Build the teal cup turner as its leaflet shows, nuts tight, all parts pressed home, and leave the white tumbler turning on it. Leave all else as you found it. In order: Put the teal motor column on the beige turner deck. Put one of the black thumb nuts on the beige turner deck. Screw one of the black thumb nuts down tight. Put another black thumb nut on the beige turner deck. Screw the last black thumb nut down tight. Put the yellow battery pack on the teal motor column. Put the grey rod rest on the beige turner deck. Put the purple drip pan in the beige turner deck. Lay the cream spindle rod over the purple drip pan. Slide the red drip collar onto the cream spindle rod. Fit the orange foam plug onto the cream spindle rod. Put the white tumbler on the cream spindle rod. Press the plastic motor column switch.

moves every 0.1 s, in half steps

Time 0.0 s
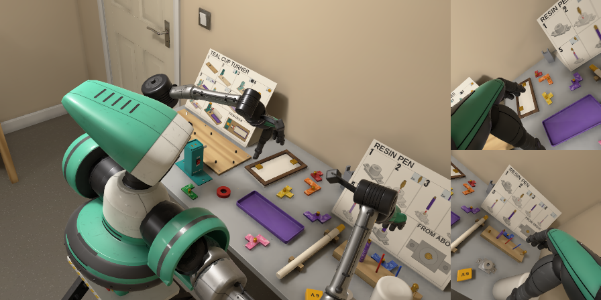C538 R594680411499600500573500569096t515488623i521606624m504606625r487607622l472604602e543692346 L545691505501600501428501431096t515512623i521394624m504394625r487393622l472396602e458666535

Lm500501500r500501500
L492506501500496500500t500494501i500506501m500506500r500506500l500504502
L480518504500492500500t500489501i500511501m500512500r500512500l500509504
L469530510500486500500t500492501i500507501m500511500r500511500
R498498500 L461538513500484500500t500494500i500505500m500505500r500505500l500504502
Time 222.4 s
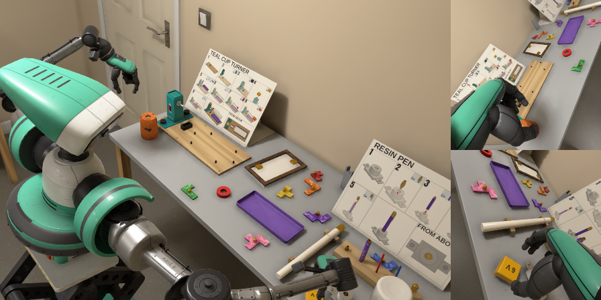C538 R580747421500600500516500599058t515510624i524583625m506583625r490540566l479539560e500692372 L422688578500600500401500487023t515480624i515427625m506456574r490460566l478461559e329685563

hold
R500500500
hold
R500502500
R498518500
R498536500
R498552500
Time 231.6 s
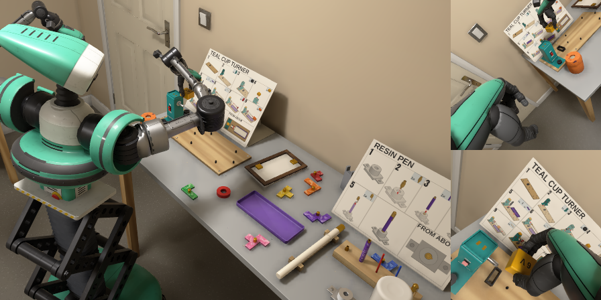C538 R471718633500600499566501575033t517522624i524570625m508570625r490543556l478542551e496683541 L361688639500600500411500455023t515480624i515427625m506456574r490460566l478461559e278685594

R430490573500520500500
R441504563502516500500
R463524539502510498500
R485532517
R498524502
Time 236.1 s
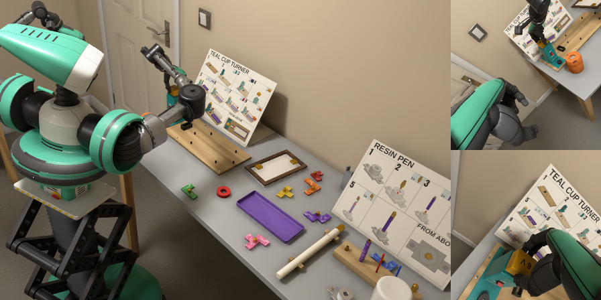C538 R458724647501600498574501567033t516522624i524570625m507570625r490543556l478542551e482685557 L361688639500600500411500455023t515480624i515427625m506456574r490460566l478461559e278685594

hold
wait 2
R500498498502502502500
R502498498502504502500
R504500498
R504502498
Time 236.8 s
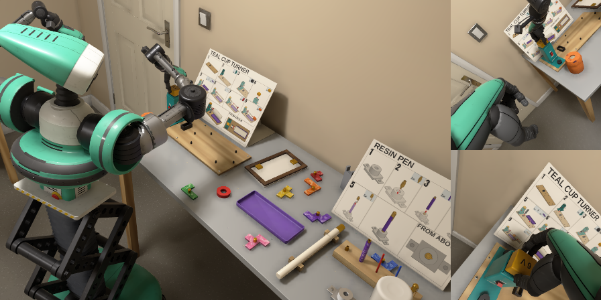C538 R458724646500600498575501566033t516522624i524570625m507570625r490543556l478542551e482685556 L361688638500600500411500455023t515480624i515427625m506456574r490460566l478461559e278685594

R502504498
R502504500
hold
R500504500
R500506500
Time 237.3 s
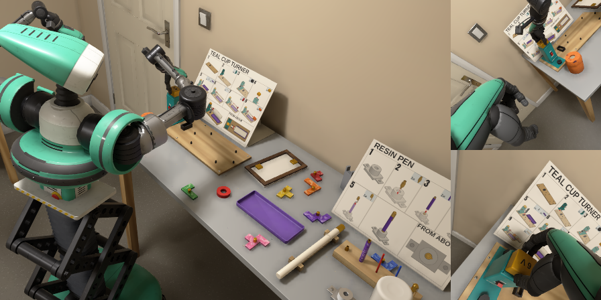C538 R458726647500600498575501566033t516522624i524570625m507570625r490543556l478542551e482685556 L361688639500600500411500455023t515480624i515427625m506456574r490460566l478461559e278685594

R500510498
R500510498
R500516500
R500520500
R502500500500500500500
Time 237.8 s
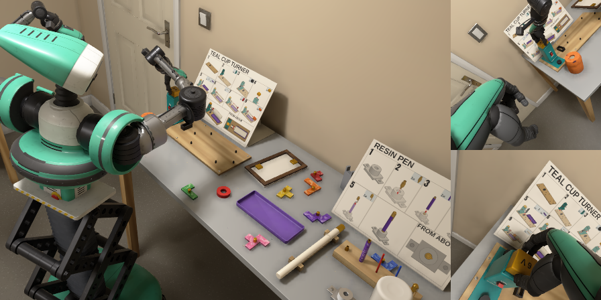C538 R458726646500600500575500566033t515522624i524570625m507570625r490543556l478542551e482686556 L361687638500600500411500455023t515480624i515427625m506456574r490460566l478461559e278685594

hold
hold
hold
hold
hold
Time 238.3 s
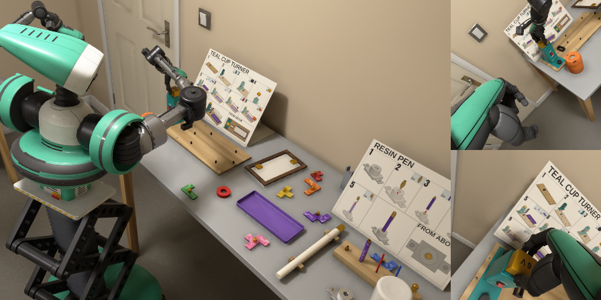C538 R458726647500600499575500566033t515522624i524570625m507570625r490543556l478542551e482686556 L361688638500600500411500455023t515480624i515427625m506456574r490460566l478461559e278685594

R500502500498500502500
R500504498
R500510498
R500514498
R500516500
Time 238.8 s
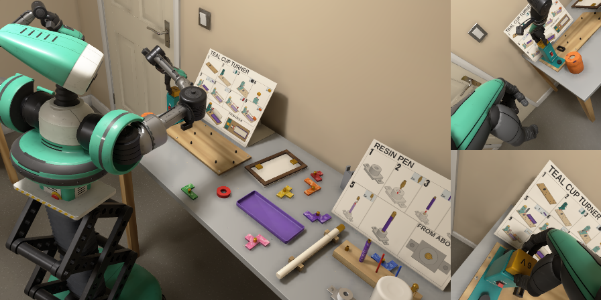C538 R458726646500600499575501566033t515522624i524570625m507570625r490543556l478542551e482686556 L361687638500600500411500455023t515480624i515427625m506456574r490460566l478461559e278685594

R500522500
R500526500
R500528500m498477490
R502532498
R502536498
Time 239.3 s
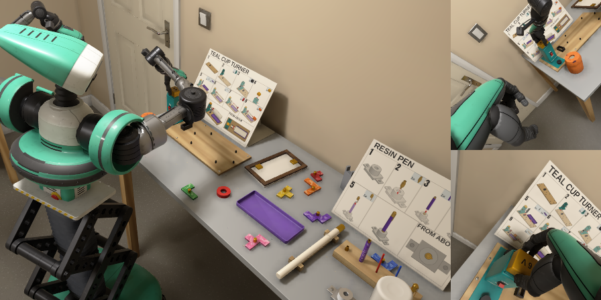C538 R458727647500600500575500566033t515522624i524570625m505570625r490543556l478542551e482687556 L361687638500600500411500455023t515480624i515427625m506456574r490460566l478461559e278685594

R502540498
R502544498
R502548498
R502552498
R504504506500500500500
hold
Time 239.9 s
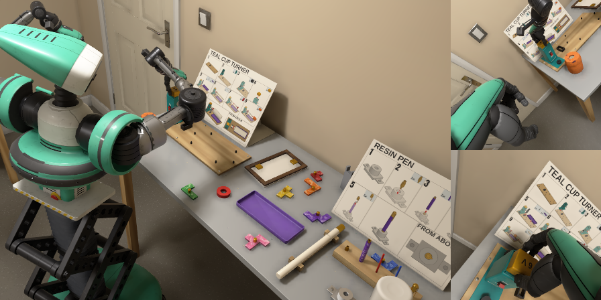C538 R458726647500600501575500566033t515522624i524570625m505570625r490543556l478542551e482687556 L361688638500600500411500455023t515480624i515427625m506456574r490460566l478461559e278685594

R504506504
Rm501479491
hold
L502502502
hold
R502502504
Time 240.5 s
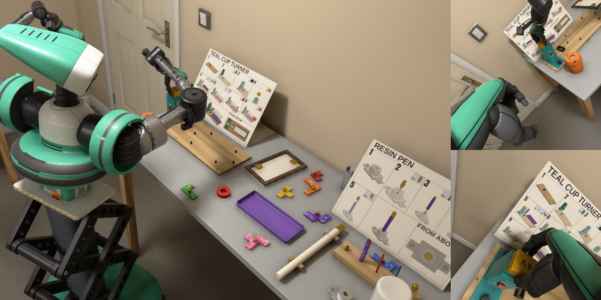C538 R458726647500600501575500566033t515520624i524569625m507569625r490543556l478542551e483687556 L361688638500600500411500455023t515480624i515427625m506456574r490460566l478461559e278685594

R502498504
R502496504
R502500502500500500500
hold
hold
hold
hold
hold
R500500500500500500500
hold
Rt506547479i497478493
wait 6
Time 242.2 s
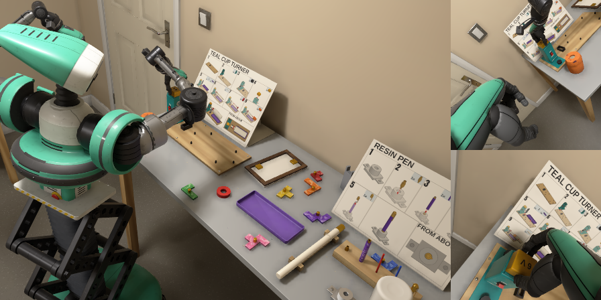C538 R458726647500600500576500566034t515521624i523569625m507569625r490543556l478542551e483687556 L361688638500600500411500455023t515480624i515427625m506456574r490460566l478461559e278685594

Rt503529492i499488497m499488496 L507510517506504500500t500505500i500495500
Rt500503500i500499500m500499500 L513522537512510501500t500510500i500490500
R500500500t500499500i500501500m500501500 L521536560518516501500
R500496498t500499500i500501500m500501500 L524544574522520502500
R500480494t500499500i500502500m500502500 L528548582526522504500
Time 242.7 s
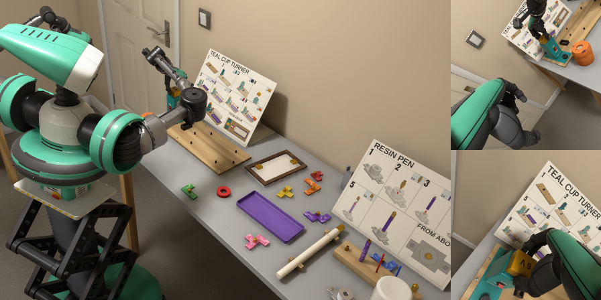C538 R459726647500600500576500566039t515518625i524571626m507571625r490543556l478542551e483687556 L365695652499599513406503467037t515489624i515417625m506456574r490460566l478461559e280684596

R501460486500498500500t500498500i500502500m500502500 L527550584528522502500
R507444468500492500500t500494499i499508499m500508499r500498502l500499502 L528550580526522502500
R514440447500486500500t500492499i499513499m500513499r500498506l500499503 L524546572524520502500
R528448426500478500500t500494500i500509500m499509500r500500505 L519534558520516502500
R539460411500470500500t500498500i500503500m499503500r500500503l501499505e567490413 L515524539516512501500
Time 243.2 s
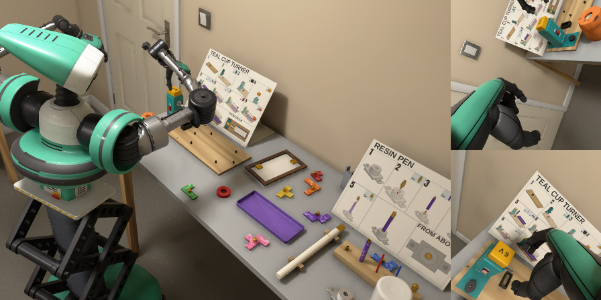C538 R462714637500600501569500572058t515511624i523583625m507583625r490541561l478541554e491683548 L371706670499595531402505483038t515490624i515417625m506456574r490460566l478461559e285683602

R544466403500466500500r500500502 L508512521
R544464401500464500500t500501500i500499500m500499500r500500502l500499504
R544466401498464500500r500500502l500500502
R544466401498464500500r500500502
R544468401498464500500r500500502l501500501
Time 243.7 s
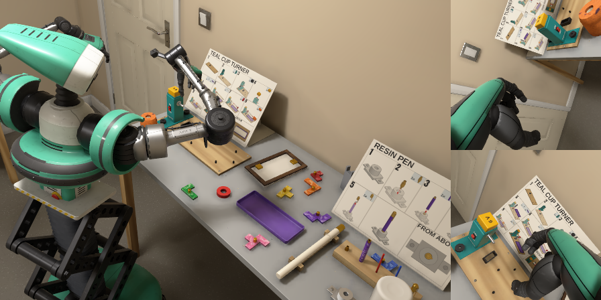C538 R474704610500600501541499591057t515511624i523582625m506583625r490541564l478540559e506684520 L372707673500594534401505486038t515490624i515417625m506456574r490460566l478461559e286683603

R544468401498464500500
R544468401498464500500r500499501
R544466403498464502500r500499501
R544466403498464502500
R542466403498464500500
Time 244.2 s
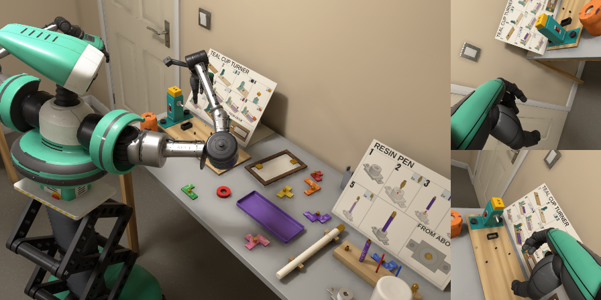C538 R486696585500600501510499599057t515511624i523582625m506582625r490540566l479539560e508686491 L372707673500594534401505486038t515490624i515417625m506456574r490460566l478461559e286683603

R542468405498466500500
R539470413498468500500
R531476432498474502500
R522484454498482502500
R512492477
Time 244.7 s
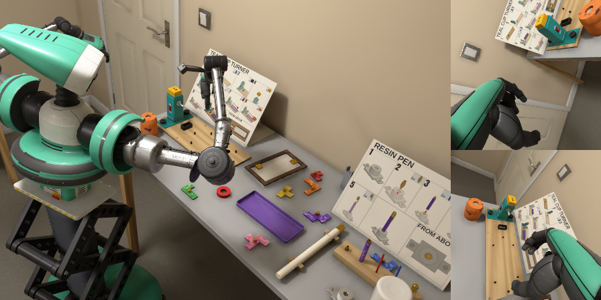C538 R494690568500600500488500599057t515511624i523582625m506582625r490540566l479539560e504686474 L372707673500594534401505486038t515490624i515417625m506456574r490460566l478461559e286683603

hold
R500498500500500500500
R500500500
hold
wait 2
B500498497
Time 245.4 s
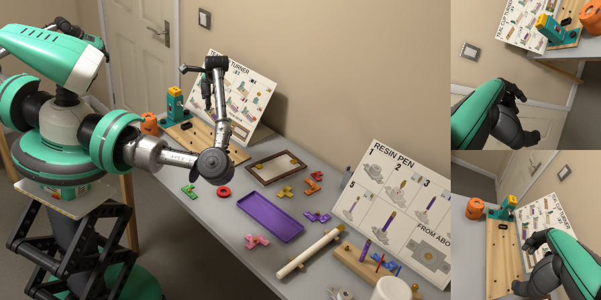C538 R494690567500600500488500599057t515511624i523582625m506582625r490540566l479539560e504686473 L372707673500594534401505486038t515490624i515417625m506456574r490460566l478461559e286683603

B499492487
B498483472
B497473458
B496465446
B494459436
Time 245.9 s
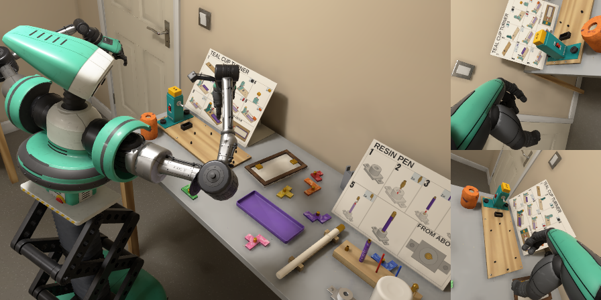C538 R508689549500600500499500600057t515511624i523582625m506582625r490540566l479539560e507686454 L398707668504594534400505497038t515490624i515417625m506456574r490460566l478461559e305683607

B493455428
B493453424
B493452423
B493453425
B494456431
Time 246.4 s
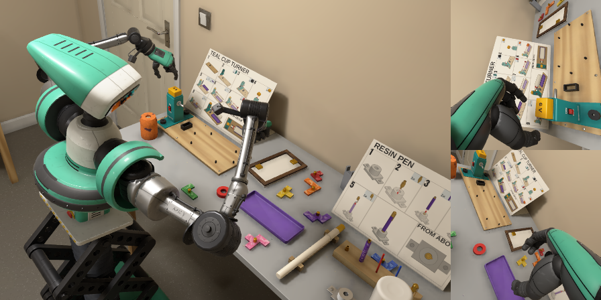C538 R531690498500600500525500597057t515511624i523582625m506582625r490540566l479539560e504686407 L456707642512594532403505523038t515490624i515417625m506456574r490460566l478461559e350683608

B495462440
B496469451
B497478464
B498487479
B500494489
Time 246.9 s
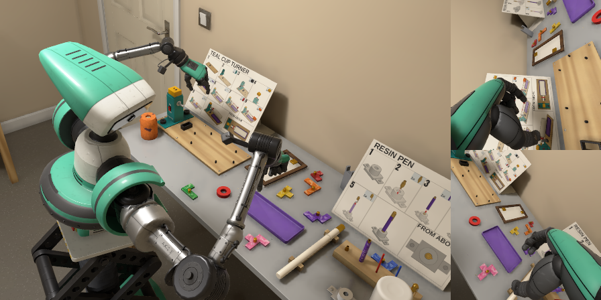C538 R538690465500600501540499591057t515511624i523582625m506582625r490540566l479539560e497686380 L486707619517594530408505538038t515490624i515417625m506456574r490460566l478461559e377683603

B503493487
B507486475
B511477460
B514469447
B516463436
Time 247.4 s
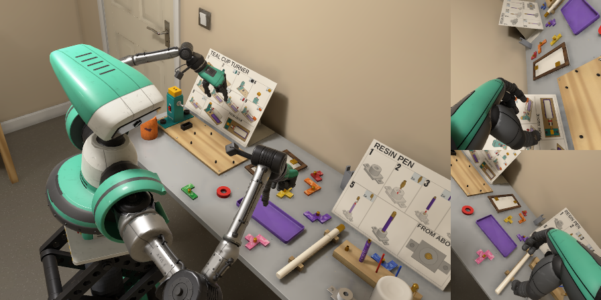C538 R543689447500600500550500586057t515511624i523582625m506582625r490540566l479539560e494686366 L509707605521594527413506548038t515490624i515417625m506456574r490460566l478461559e398683601

B517458429
B517456424
B517456423
B517457425
B516460431
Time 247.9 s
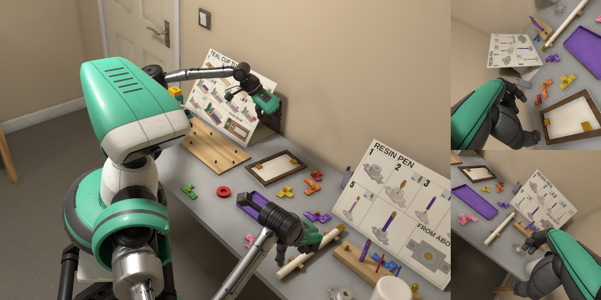C538 R548690398500600500571500570057t515511624i523582625m506582625r490540566l479539560e479686333 L557707559527594521428505569038t515490624i515417625m506456574r490460566l478461559e449683584

B515465439
B512472450
B509480464
B505488479
hold
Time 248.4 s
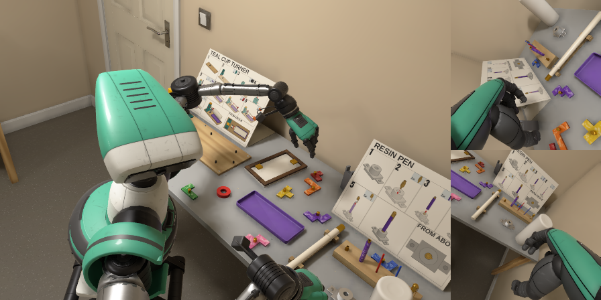C538 R545690368500600501581499558057t515511624i523582625m506582625r490540566l479539560e466686315 L579707526530594517440505580038t515490624i515417625m506456574r490460566l478461559e476683569

hold
hold
hold
hold
hold
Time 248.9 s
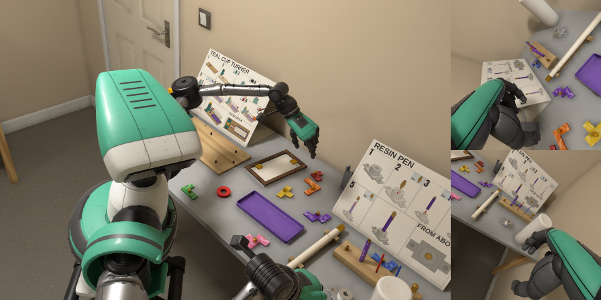C538 R545690368500600500582500558057t515511624i523582625m506582625r490540566l479539560e466686315 L579707526530594516440505580038t515490624i515417625m506456574r490460566l478461559e477683568

hold
hold
L517510507502504496500
L537522513507510491500
L559536519511514485500
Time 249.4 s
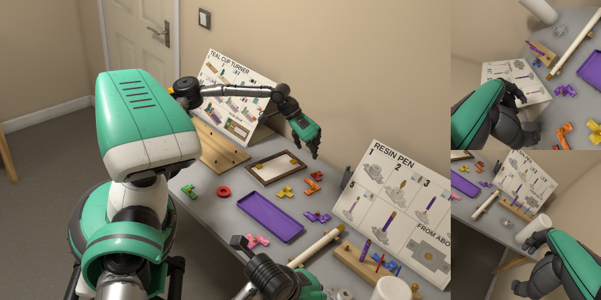C538 R545689368500600500582500558057t515511624i523582625m506582625r490540566l479539560e466686315 L581709527532593517442505581038t515490624i515417625m506456574r490460566l478461559e478683568

L574544524514518481500
L584550529514520479500
L586550531514522477500
L584552531516522477500
L582550529514520477500
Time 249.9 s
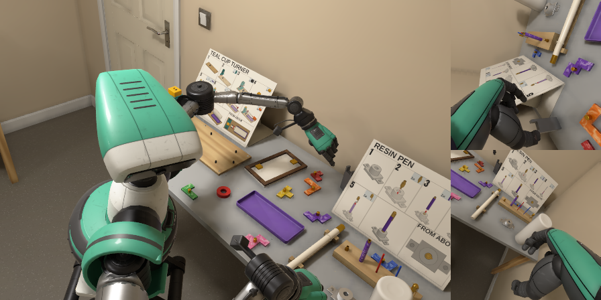C538 R545690368500600500582500558057t515511624i523582625m506582625r490540566l479539560e466686315 L602720534550584521457503590038t515490624i515417625m506456574r490460566l478461559e490685564

L572550524512514481500e546516474
L561548521507510487500e546514472
L545540516e536516475
L529532510
L515520507
